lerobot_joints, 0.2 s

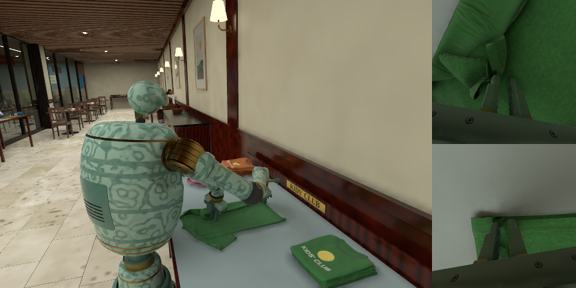R joints 53 28 -48 67 65 -73 77, 646 -245 25, 43 12 -89, -43 -84 -33, 15. L joints 67 -21 -99 69 95 -120 127, 349 -130 25, 16 24 -96, -11 -96 -26, 15. Torso joints 323. Base. Camera -527 -823 659, 77 59 -23, 60 -80 -3
{"right_j1.pos": 53.4, "right_j2.pos": 28.3, "right_j3.pos": -48.1, "right_j4.pos": 67.0, "right_j5.pos": 64.7, "right_j6.pos": -73.1, "right_j7.pos": 76.9, "right_grip.pos": 13, "left_j1.pos": 67.2, "left_j2.pos": -20.7, "left_j3.pos": -99.1, "left_j4.pos": 69.0, "left_j5.pos": 95.1, "left_j6.pos": -119.9, "left_j7.pos": 127.0, "left_grip.pos": 14, "t1.pos": 323.1, "forward.pos": 0.0, "left.pos": 0.0, "turn_left.pos": 0.0}

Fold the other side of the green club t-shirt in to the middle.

{"right_j1.pos": 52.7, "right_j2.pos": 30.0, "right_j3.pos": -47.8, "right_j4.pos": 68.7, "right_j5.pos": 65.6, "right_j6.pos": -74.2, "right_j7.pos": 77.1, "right_grip.pos": 16, "left_j1.pos": 66.7, "left_j2.pos": -20.8, "left_j3.pos": -97.8, "left_j4.pos": 68.9, "left_j5.pos": 94.4, "left_j6.pos": -118.1, "left_j7.pos": 125.0, "left_grip.pos": 14, "t1.pos": 323.1, "forward.pos": 0.0, "left.pos": 0.0, "turn_left.pos": 0.0}
